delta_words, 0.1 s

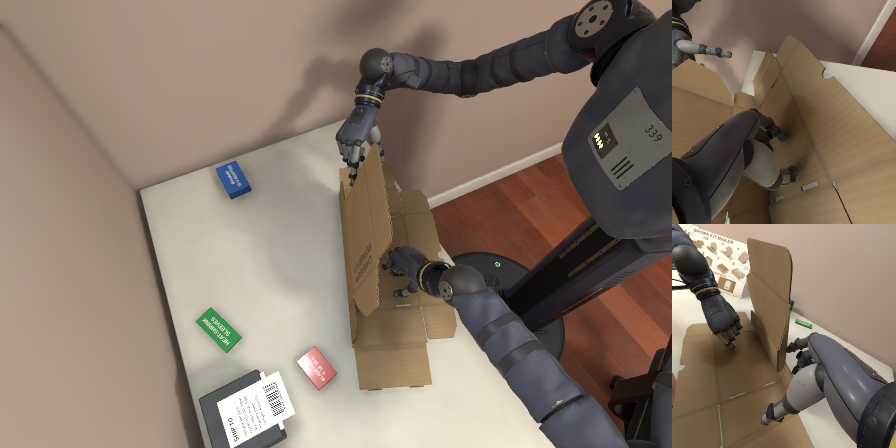R 67 649 538, 18 89 -41, -62 -22 -75, 70, tips 15 -12 123, 16 103 124, 6 44 75, -10 40 67, -21 39 59. L 128 761 317, -38 92 -7, 17 -1 -99, 27, tips 13 -17 123, 14 -73 123, 6 -45 63, -10 -43 56, -22 -41 51. Base. Camera 776, 0 85 52, 100 0 0

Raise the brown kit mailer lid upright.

R left 7 near 2 tipnear 1 tipright 2t500501500i501500500m500500499r500500500l500500500 L left 1 down 13 near 3 tipright 1 open 6t502503501i501494501m500500501r500500500l500500500
